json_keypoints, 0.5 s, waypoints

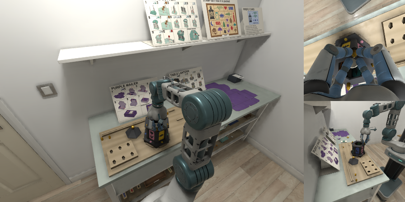R 386 -243 196, 0 1 -100, 98 20 0, 19, tips 0 -19 157, 19 0 157, 0 19 157, -19 0 157. Base. Camera 7 107 752, 63 -52 -58, -64 -77 0
{"arm": {"points": [385.7, -244.0, 316.5, 366.5, -246.8, 196.5, 404.6, -239.0, 196.5], "thumb": [0.0, -18.9, 157.4], "index": [19.2, 0.0, 157.1], "middle": [0.0, 19.0, 157.4], "ring": [-18.6, 0.0, 157.3]}, "base": [0.0, 0.0, 0.000]}

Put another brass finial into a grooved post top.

{"arm": {"points": [432.1, -201.3, 328.9, 410.1, -205.5, 208.9, 454.1, -196.1, 208.9], "thumb": [0.0, -22.5, 157.4], "index": [23.1, 0.0, 157.2], "middle": [0.0, 22.9, 157.5], "ring": [-22.5, 0.0, 157.4]}, "base": [0.1, 0.0, 0.000]}
